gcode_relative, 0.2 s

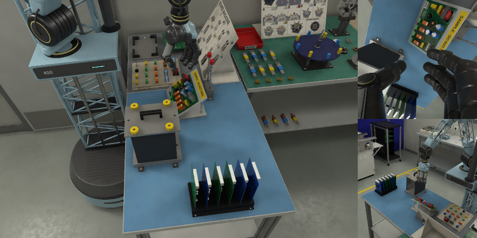R 253 484 302, 2 -3 -100, -39 92 -4, 33, tips 0 -35 176, 30 27 178, 0 22 178, -30 27 178. Base. Camera 1102 378 928, -66 7 -75, 14 99 -4

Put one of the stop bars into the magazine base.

G91 G1 X-28.6 Y48.7 Z-3.7 A1.9 B0.6 C-8.2 S33.9
M100 (thumb) 0.0 0.8 2.0
M100 (index) 0.0 4.0 0.8
M100 (middle) 0.0 3.9 1.1
M100 (ring) 0.0 4.0 0.8
